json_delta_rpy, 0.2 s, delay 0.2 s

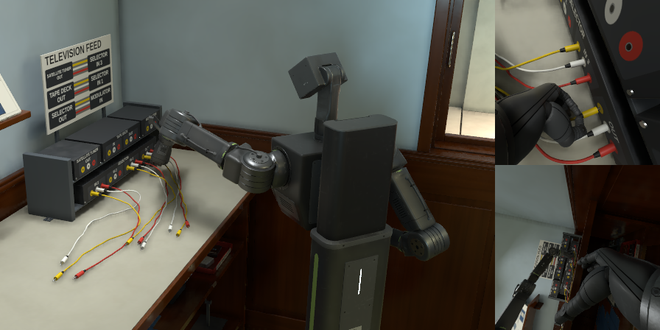R 245 -116 -5, 2 86 50, 98 8 -18, 81, tips 13 -11 103, 18 89 104, 4 90 105, -10 90 102, -23 87 86. L 718 282 45, 81 -6 -58, 48 -49 72, 0, tips 14 -30 90, 16 -44 92, 5 -37 60, -8 -34 53, -17 -33 48. Base. Camera -1417 1035 892, 82 -44 -36, -46 -89 3

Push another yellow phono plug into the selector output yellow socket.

{"left": {"position": {"x": 3.2, "y": 3.2, "z": 0.4}, "grip": 0.01, "index": {"index_x": 0.0, "index_y": 1.2, "index_z": -0.5}, "middle": {"middle_x": 0.0, "middle_y": 0.0, "middle_z": -1.5}, "little": {"little_x": -0.2, "little_y": -0.1, "little_z": -1.0}}}
